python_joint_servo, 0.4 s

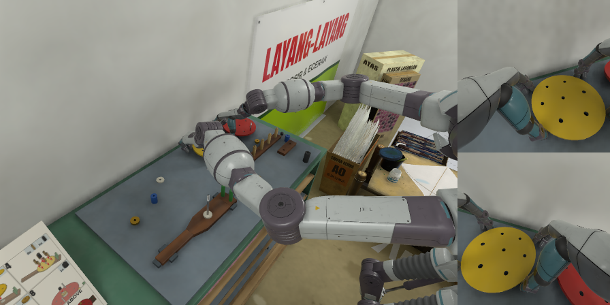R joints 98 44 -81 81 51 -53 74, 924 -241 860, 8 29 -95, 94 -35 -3, 101, tips 21 -3 153, 34 118 155, 9 118 154. L joints 97 14 -74 59 59 -50 43, 965 -81 862, -7 -30 -95, -99 16 2, 100, tips 21 3 153, 34 -118 155, 9 -118 154. Torso joints 441. Base. Camera 499 808 1677, 27 -73 -63, -92 -39 7
right.servo_j([1.704, 0.771, -1.412, 1.421, 0.886, -0.927, 1.283])
right.gripper.move(0.101)
right.move_thumb(0.021, -0.003, 0.153)
right.move_index(0.034, 0.118, 0.155)
right.move_middle(0.009, 0.118, 0.154)
left.servo_j([1.696, 0.245, -1.297, 1.023, 1.036, -0.876, 0.744])
left.gripper.move(0.100)
left.move_thumb(0.021, 0.003, 0.153)
left.move_index(0.034, -0.118, 0.155)
left.move_middle(0.009, -0.118, 0.154)
torso.move(0.441)
base.move(0.000, 0.000, 0.000)

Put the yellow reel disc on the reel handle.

right.servo_j([1.703, 0.751, -1.409, 1.414, 0.874, -0.936, 1.295])
right.move_thumb(0.021, -0.003, 0.154)
right.move_index(0.034, 0.119, 0.155)
right.move_middle(0.009, 0.119, 0.154)
left.servo_j([1.695, 0.230, -1.299, 1.023, 1.020, -0.880, 0.764])
left.move_thumb(0.022, 0.003, 0.153)
